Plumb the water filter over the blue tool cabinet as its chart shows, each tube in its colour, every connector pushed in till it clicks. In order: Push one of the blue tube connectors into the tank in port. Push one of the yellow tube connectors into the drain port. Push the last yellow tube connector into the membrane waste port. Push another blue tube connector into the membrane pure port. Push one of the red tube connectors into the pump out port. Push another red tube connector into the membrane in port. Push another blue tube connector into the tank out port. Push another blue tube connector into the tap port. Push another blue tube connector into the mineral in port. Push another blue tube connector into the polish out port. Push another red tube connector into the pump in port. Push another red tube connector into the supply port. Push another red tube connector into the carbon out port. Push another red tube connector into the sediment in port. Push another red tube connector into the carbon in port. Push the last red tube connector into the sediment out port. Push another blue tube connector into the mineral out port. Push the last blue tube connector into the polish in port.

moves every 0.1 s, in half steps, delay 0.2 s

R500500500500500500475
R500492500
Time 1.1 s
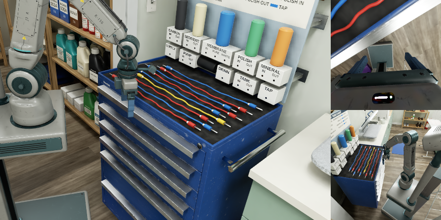C530 R473643492500600500530500405105e406527495

R500478500
R500458500
R500440500
R500438500
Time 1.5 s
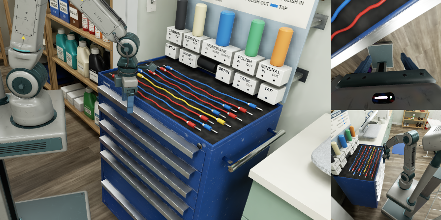C530 R473638492500600500530500405085e403527495

R500452500
R500474500
R500490500
hold
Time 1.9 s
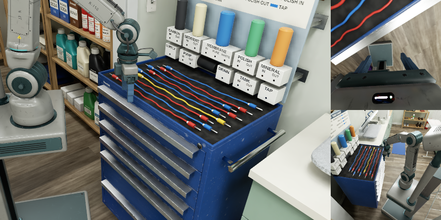C530 R473628492500600500530500405085e397526495

hold
hold
B498500494
B493500479
B486500459
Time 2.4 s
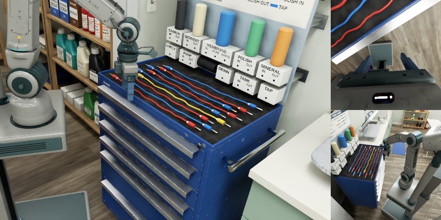C530 R473628492500600500530500405085e397526495

B482501445
R498500496 B481501442
R500500498 B484501451
B489500468
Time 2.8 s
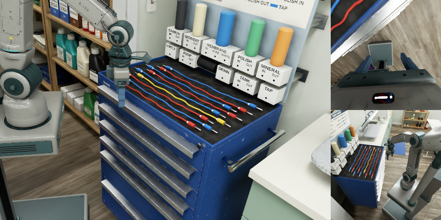C530 R466628476500600500516500401085e391526489

B495500486
R502500504 B499500493
B501500487
B501500474
